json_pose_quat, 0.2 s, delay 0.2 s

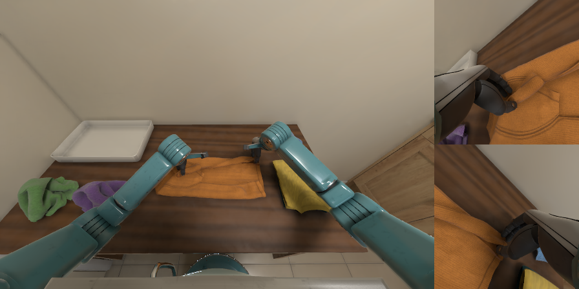R 534 -170 826, -17 0 -98, 98 -5 -17, 21, tips 15 29 124, 21 65 125, 4 65 125. L 469 147 831, -17 0 -98, -89 -42 16, 21, tips 15 -29 124, 21 -65 125, 4 -65 125. Base. Head 0 49. Camera 149 0 1353, 66 0 -75, 0 -100 0
{"right": {"position": [0.534, -0.170, 0.826], "rotation": [0.060, -0.722, -0.687, 0.063], "gripper": 0.021, "thumb": [0.015, 0.029, 0.124], "index": [0.021, 0.065, 0.125], "middle": [0.004, 0.065, 0.125]}, "left": {"position": [0.469, 0.147, 0.831], "rotation": [0.046, 0.840, -0.536, -0.074], "gripper": 0.021, "thumb": [0.015, -0.029, 0.124], "index": [0.021, -0.065, 0.125], "middle": [0.004, -0.065, 0.125]}, "base": [0.000, 0.000, 0.000], "head": [-0.001, 0.849]}

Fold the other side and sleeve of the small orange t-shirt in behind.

{"right": {"position": [0.524, -0.169, 0.827], "rotation": [0.100, -0.717, -0.682, 0.105], "thumb": [0.015, 0.028, 0.124], "index": [0.022, 0.066, 0.125]}, "left": {"position": [0.458, 0.142, 0.829], "rotation": [0.060, 0.807, -0.581, -0.086], "middle": [0.004, -0.065, 0.126]}, "head": [0.001, 0.850]}
